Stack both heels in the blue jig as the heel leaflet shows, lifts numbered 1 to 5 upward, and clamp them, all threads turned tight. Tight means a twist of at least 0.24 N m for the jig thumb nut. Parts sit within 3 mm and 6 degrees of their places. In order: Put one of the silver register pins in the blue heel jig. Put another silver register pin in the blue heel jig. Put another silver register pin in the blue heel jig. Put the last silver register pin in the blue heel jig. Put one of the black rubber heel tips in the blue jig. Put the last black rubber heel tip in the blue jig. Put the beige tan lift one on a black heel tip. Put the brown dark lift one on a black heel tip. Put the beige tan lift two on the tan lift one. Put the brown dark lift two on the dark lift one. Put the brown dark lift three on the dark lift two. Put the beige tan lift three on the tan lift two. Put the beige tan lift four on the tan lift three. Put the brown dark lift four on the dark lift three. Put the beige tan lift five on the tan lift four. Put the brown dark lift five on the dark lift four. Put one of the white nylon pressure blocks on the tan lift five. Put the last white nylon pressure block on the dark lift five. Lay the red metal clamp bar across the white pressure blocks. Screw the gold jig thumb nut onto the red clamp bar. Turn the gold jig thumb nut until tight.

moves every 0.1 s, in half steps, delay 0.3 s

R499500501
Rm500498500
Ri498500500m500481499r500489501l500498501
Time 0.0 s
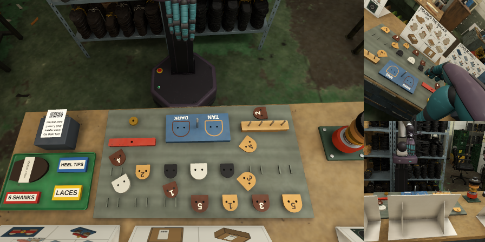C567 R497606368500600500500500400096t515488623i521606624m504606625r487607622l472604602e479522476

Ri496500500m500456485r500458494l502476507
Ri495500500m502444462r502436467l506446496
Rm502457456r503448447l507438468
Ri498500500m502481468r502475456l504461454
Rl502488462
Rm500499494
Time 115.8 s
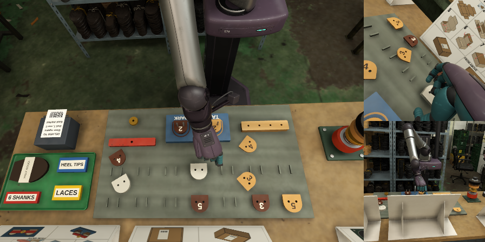C567 R515673293504600508520507402038t515510614i515583615m506544574r490540566l478539559e494551371

R546508456484564502500
R545510454486564500500e702522455
R545510454486562500500
R544512459487560499500
R541510462487556496500
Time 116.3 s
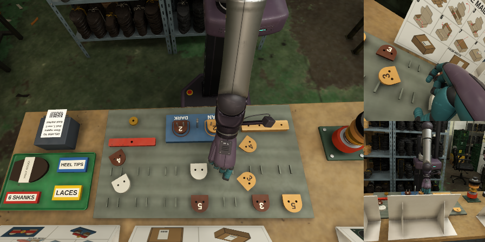C567 R526676282505600495470496405038t515510614i515583615m506544574r490540566l478539559e535549356

R541510462487552496500
R539508460487552493500e739662539
R546504456487550493500e718694555
R551502454486554492500
R553506452484560487500
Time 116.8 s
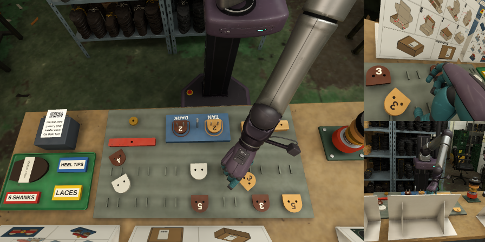C567 R534679273505599484432492428038t515510614i515583615m506544574r490540566l478539559e582568356

R555512450484568485500
R555514450484570482500
R548518457486562483500
R532522470489546486500
R517524483493528490500
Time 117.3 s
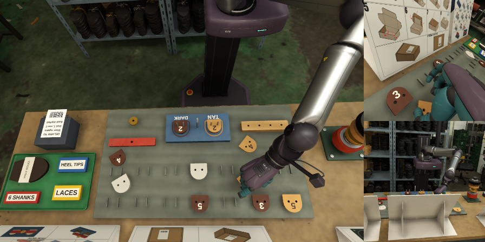C567 R547681261504596471405495468038t515510614i515583615m506544574r490540566l478539559e606610365

hold
hold
hold
hold
hold
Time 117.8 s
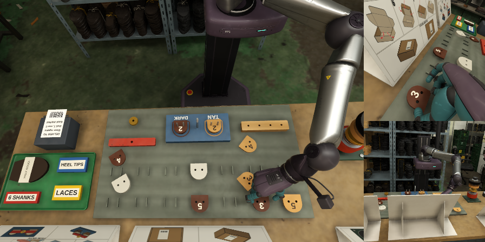C567 R552685257504594465401500490038t515510614i515583615m506544574r490540566l478539559e604618362

R496498501
R493498501
hold
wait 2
R499512501
R501524501501500501500
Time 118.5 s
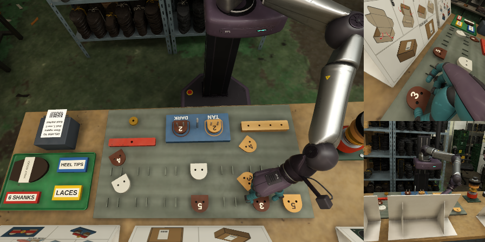C567 R551685257504594465401500489038t515510614i515583615m506544574r490540566l478539559e604617362

R500534500
R500530500
R499520501
hold
hold
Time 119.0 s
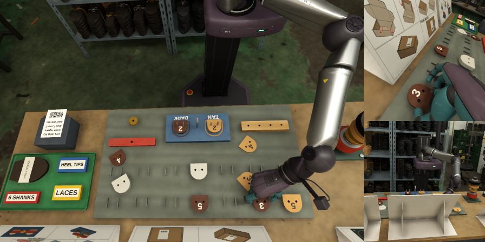C567 R551690256503594466401500489038t515510614i515583615m506544574r490540566l478539559e603621361

hold
R499504501t500504495i501495493
R499506499t501505493
R499508499i501496494
R499506499t501504496i501496498
Rt500501500i499500500
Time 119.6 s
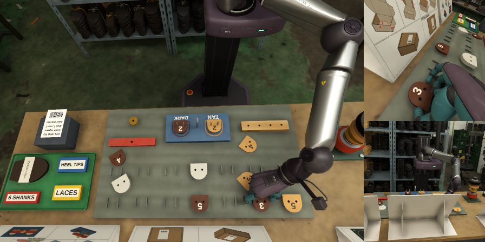C567 R551692256503594466401500489034t515513612i516580611m506544574r490540566l478539559e602622361

Rt499504500i500496500m500500499r500500499
Rm500500498r500500498l501500498
R497500503t500504499i501496499m500500497e500508503
R497490503m500500497r500501498
R494478506r500501498l500500499
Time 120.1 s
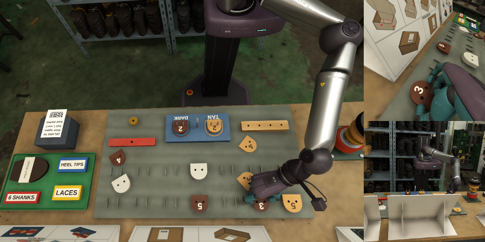C567 R551692256503594466401499489030t516516608i516578608m506544573r490540565l479539559e602622361

R480462523i500496499l500500499
R461452546t500505499i500495499m500500499l500500499
R440452570t500506499i501494498m500500498r500500499l500500498
R426456584e526444525
R419462594t500507499i501493498m500500498r500500498l500501498e523442525
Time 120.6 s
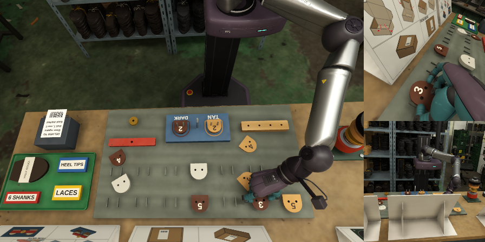C567 R549687259503594466401500489030t516516607i516578608m506544570r490541562l479540557e604618363

R417464595e514432520
R416464597t500509498i501491498m500500498r500501498e506424514
R419466597e496418507
R417464595e486412500
R417464595t500511498i501489497m500500499r500500498l500500499e475404495
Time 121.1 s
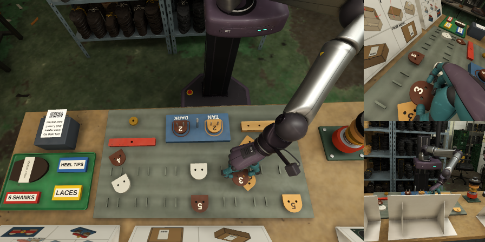C567 R531678279504594466401500489030t516516608i516578608m506544568r490541560l478540554e609603368

R416466597e456390488
R419466594t501512497i502488496m500501498r500501498l500501498e436378485
R431470578e429384486
R445478564t501514496i502487495e426400489
R455484551e409398492
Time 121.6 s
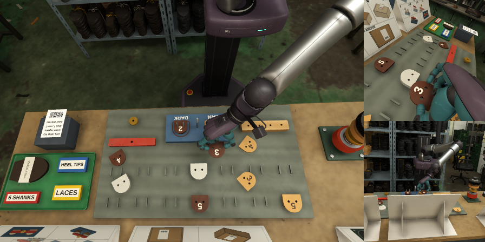C567 R513671300504594466401500489030t516516608i516578608m506544566r490542558l478541553e601578366

R458488551501500499500e359370495
R452490554501502499500t500514496i502486495m500500498r499500499l500500499e312360503
R449488557500500500500
R445490561
R441496568
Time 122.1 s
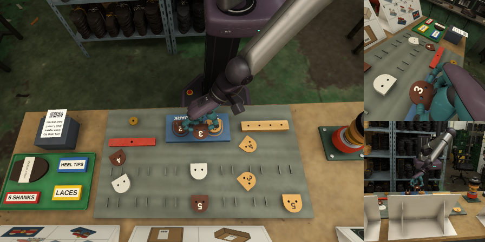C567 R502667313504594467401500490030t517517608i516578608m506545564r490543557l478542552e573550365

R431502578
R437504573499500499500
R452504557
R473504533
R487502516
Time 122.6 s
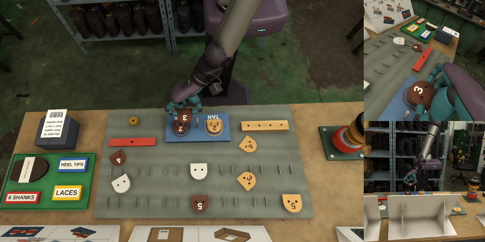C567 R488667329503594467401500490030t517517608i516578608m506545563r490542556l478542551e541538369

hold
hold
hold
hold
R500500503
hold
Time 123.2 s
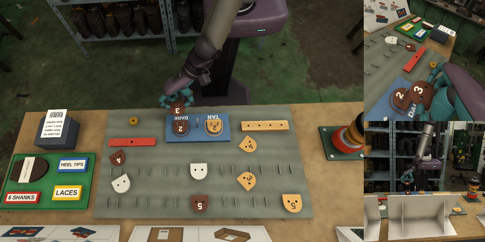C567 R485667332504594466401500490030t517517608i516578608m506545563r490542556l478542551e536537370

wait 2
R501510490496496499500
R503522475493492499500
R504540456489490497500
R505548449489488497500t499514495r500501499
R505546463491490497500
R504538482496496499500
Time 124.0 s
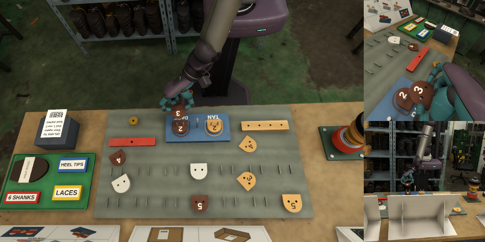C567 R485671328505593463401500486030t517517608i516578608m506545563r490542556l478542551e531540366

R501534496499504499500
R501534501500510500500
R501534501500512500500
R501530501499512501500
R501520501
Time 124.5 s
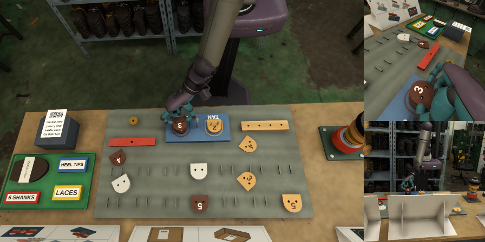C567 R486680323507592460401501485029t517517608i516579608m506545563r490543556l478542551e526548358

R500508503500504500500
hold
hold
hold
Rt498512497i502486496
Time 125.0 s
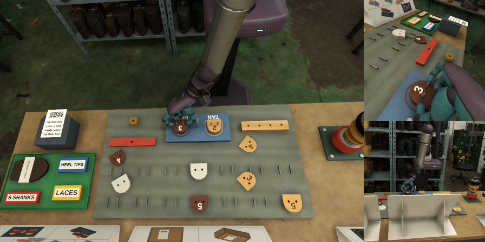C567 R486684323505591460400501490029t517517608i516579608m506545563r490543556l478542551e527552354

Rt499505499i501493499
Rt500499500i500500501
Rt500498501i499503504
Rt499496503i499506507
Rt499495505i499503506
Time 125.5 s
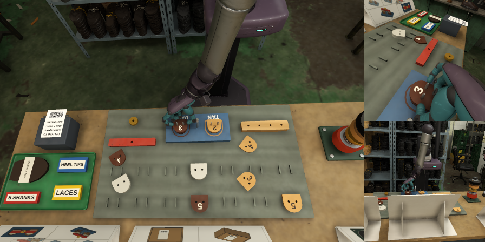C567 R486684323505591460400501490030t516516608i516578608m506545563r490543556l478542551e527552354

Rt500495505i500502503m500500502r500499501l500499501
Rt500497503m500499506r500500503l500500503
Rt500499501m500498507r500499505l500499503
R500488500m500499507r500497505l501498506
R500472500m500500506r500498505
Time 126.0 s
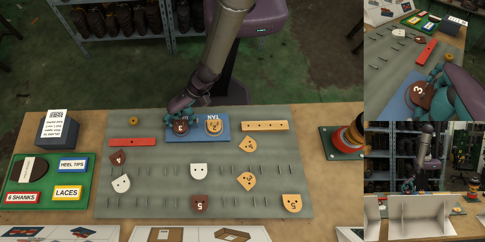C567 R486684323505591460400501490038t516510614i515583615m506544565r490542557l478541552e527552354

R501444501r500500503l501500503
R500418503r500501503l501500502
R507410496501492501500m500500501r500500502
R520418483504480504500
R535446467511462508500r500499501l500500501
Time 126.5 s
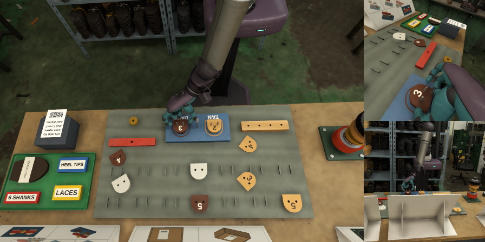C567 R486676323505591460400501490038t515510614i515583615m506544573r490541564l479540558e531545360

R549472453514446511500
R558494444516436510500r500500501
R562506443516432510500
R562512443514430506500
R562518443513428504500
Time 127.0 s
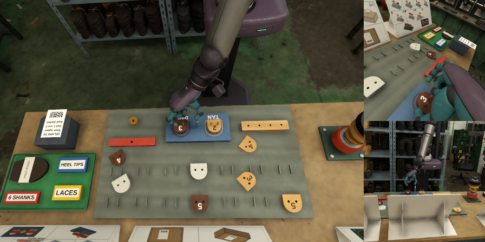C567 R495665315510595470408497460038t515510614i515583615m506543574r490540566l479539560e537537370

R560522444511428500500
R560526442510430499500
R562526443508430494500
R563526442507430493500
R562524443506428489500
